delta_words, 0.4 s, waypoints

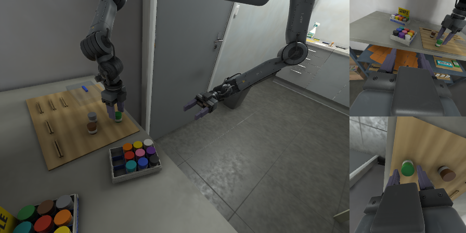R -193 475 562, 0 100 0, -38 0 -92, 48. L 134 424 559, -74 21 -64, -66 0 75, 60. Base. Camera 527, 9 63 77, 99 -14 0

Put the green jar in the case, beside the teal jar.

R right 0 tipaway 0 close 48 L right 0 tipaway 0 B500500500
